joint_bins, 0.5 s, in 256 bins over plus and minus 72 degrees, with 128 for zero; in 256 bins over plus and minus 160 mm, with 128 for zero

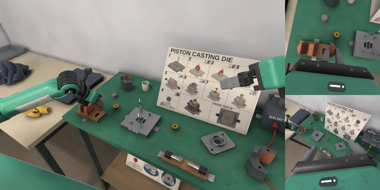R joints 55 67 -10 133 -90 89 25, 473 -296 391, 65 39 -66, 52 -85 1, 110. L joints 54 53 -57 118 -128 81 44, 602 244 98, 49 -10 -87, -21 -98 -1, 18. Torso joints 639. Base. Camera 89 -202 622, 73 32 -61, 34 -94 -9

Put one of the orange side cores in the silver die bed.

128 128 128 128 128 128 128 255 138 98 119 122 119 145 144 0 128 128 128 128
